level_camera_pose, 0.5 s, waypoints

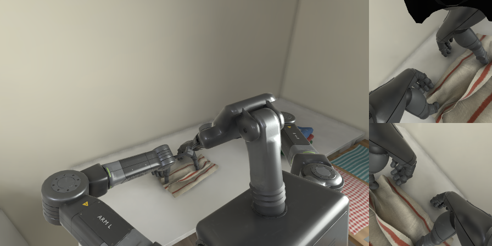R -15 660 743, 0 100 1, -74 -1 67, 93, tips 15 -8 124, 21 101 125, 4 97 126, -12 101 122, -30 99 105. L -116 655 651, 0 100 0, 34 0 -94, 34, tips 15 -22 124, 21 -72 125, 4 -72 125, -12 -72 122, -27 -74 109. Base. Camera 675, -2 51 86, 100 5 0
R496665436500600501426499567093t500500500i500500500m500500500r500500500l500500500 L471664413500600500534500406034t500500500i500500500m500500500r500500500l500500500 B500500500

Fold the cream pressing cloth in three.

R497665435500600500426499567096t499497499i501503499m499512498r500504499l502504498 L471664413500600500534500406035t500501500i500499500m501499500
